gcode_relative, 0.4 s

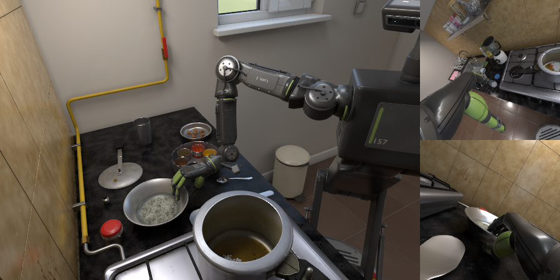R 283 -608 42, 55 -30 -78, 51 -62 60, 17, tips 16 31 124, 21 63 125, 4 64 125, -13 64 121, -28 69 110. L 360 -16 568, 0 0 -100, -100 0 0, 96, tips 15 12 123, 21 -106 124, 4 -106 125, -13 -107 122, -28 -104 102. Camera 832 -281 678, -78 -31 -55, -34 94 -4

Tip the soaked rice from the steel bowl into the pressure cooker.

T1 G91 G1 X1.2 Y-2.0 Z-1.7 A0.0 B0.0 C0.0 S9.6
T1 M100 (thumb) 0.0 3.9 -0.6
T1 M100 (index) 0.3 -1.3 -0.6
T1 M100 (middle) 0.2 -1.2 0.6
T1 M100 (ring) 0.0 -4.9 0.0
T1 M100 (little) 0.0 -9.6 -0.6
T2 G91 G1 X0.2 Y-0.4 Z-0.1
